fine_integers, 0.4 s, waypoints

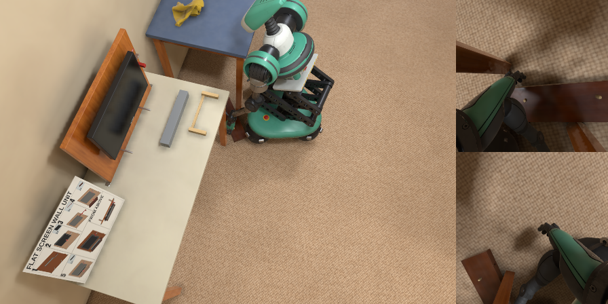R 340 -149 171, 20 71 -67, -3 -68 -73, 96, tips 15 -36 107, 21 130 107, 4 130 108, -12 131 104, -31 125 83. L 326 204 86, -6 -62 -78, -22 -75 62, 96, tips 15 36 106, 21 -130 107, 4 -130 108, -13 -131 105, -31 -125 83. Base. Camera -178 1187 2302, 18 -31 -93, -89 -45 -2
34049,-14891,17106,-23142,1392,-2165,9600,1529,-3642,10672,2106,12958,10716,407,13026,10837,-1228,13097,10431,-3094,12508,8313,32600,20414,8608,24481,-2942,263,9600,1531,3609,10584,2099,-12981,10724,380,-13023,10824,-1283,-13107,10471,-3094,-12493,8332,0,0,0

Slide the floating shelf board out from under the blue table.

34050,-14889,17110,-23140,1390,-2168,9600,1567,-3663,10679,2133,12977,10639,401,13015,10844,-1231,13057,10501,-3098,12526,8320,32187,19937,7236,24467,-2928,259,9600,1454,3639,10611,2093,-12935,10728,385,-13035,10818,-1277,-13049,10503,-3100,-12549,8372,-29,3,-1
